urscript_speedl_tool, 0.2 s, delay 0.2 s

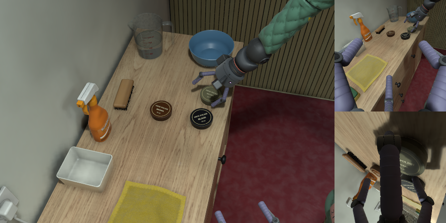R 79 916 806, -63 77 6, 77 63 -7, 102. L 100 721 282, -31 14 94, 90 -28 34, 102. Camera 1754, -5 78 62, 100 6 0

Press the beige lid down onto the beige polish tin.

speedl(in_tool([0.002, 0.001, -0.003, 0.01, -0.01, -0.03]), a=5) # right
rq_move(101) # right
speedl(in_tool([0.000, 0.000, 0.000, 0.00, 0.00, 0.00]), a=5) # left
rq_move(0) # left
